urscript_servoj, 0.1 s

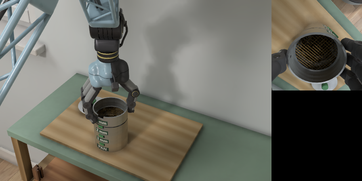R joints 12 37 34 108 -30 46 -103, 666 144 143, -2 -3 -100, -79 62 0, 98, tips 0 -62 176, 30 52 178, 0 60 178, -30 53 178. Torso joints 549. Camera 69 -453 826, 62 52 -59, 65 -76 2
servoj([0.2089, 0.6434, 0.5903, 1.8867, -0.5157, 0.7973, -1.8058])
rq_move(90)
set_thumb([0.000, -0.062, 0.176])
set_index([0.030, 0.052, 0.178])
set_middle([0.000, 0.060, 0.178])
set_ring([-0.030, 0.053, 0.178])
set_torso([0.549])

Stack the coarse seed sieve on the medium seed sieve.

servoj([0.2225, 0.6393, 0.5969, 1.9011, -0.5135, 0.7639, -1.8105])
rq_move(115)
set_thumb([0.000, -0.040, 0.174])
set_index([0.030, 0.042, 0.177])
set_middle([0.000, 0.043, 0.177])
set_ring([-0.030, 0.042, 0.177])
